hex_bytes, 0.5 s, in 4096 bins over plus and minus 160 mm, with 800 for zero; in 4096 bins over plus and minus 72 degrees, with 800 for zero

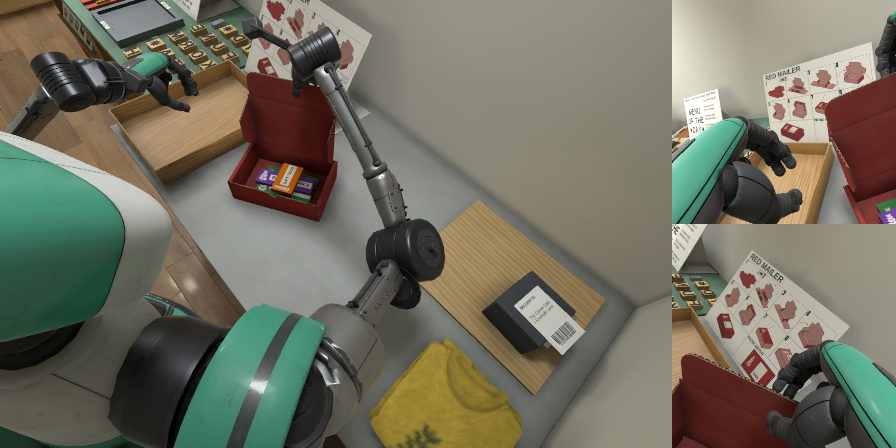R -56 465 622, -27 94 21, 27 -13 95, 19, tips 16 31 123, 23 65 125, 6 65 124, -10 40 64, -21 39 58. L -280 466 575, 33 90 27, -18 34 -92, 21, tips 15 -29 125, 24 -65 126, 7 -65 126, -10 -40 66, -21 -39 60. Base. Camera 734, 4 85 52, 100 -4 0

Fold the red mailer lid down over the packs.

80A7FE84B7FE805800B4A8008008008008008008008008008007FD7F38008008007FB8007FE800800800C7B800800800800800800800800800800800800800800800800800800
